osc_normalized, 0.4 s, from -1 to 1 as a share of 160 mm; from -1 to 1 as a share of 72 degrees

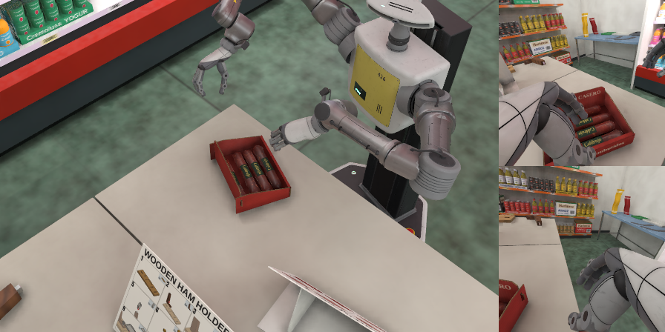R 583 -282 163, 23 42 -88, 94 -34 9, 47, tips 14 20 134, 25 82 135, 6 82 135, -12 83 131. L 494 33 172, -4 -47 -88, -98 17 -4, 47, tips 13 -19 134, 25 -82 135, 7 -82 135, -11 -83 131. Base. Camera 1235 1050 1512, -33 -55 -76, -86 51 0

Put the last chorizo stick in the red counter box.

[0.000, 0.000, 0.000, 0.000, 0.000, 0.000, 0.09, 0.000, 0.000, 0.000, 0.000, 0.000, 0.000, 0.000, 0.000, 0.000, 0.000, 0.000, 0.000, -0.207, 0.113, 0.118, 0.000, 0.000, 0.000, 0.10, 0.000, 0.000, 0.000, 0.000, 0.000, 0.000, 0.000, 0.000, 0.000, 0.000, 0.000, 0.000, 0.000, 0.000, 0.000]
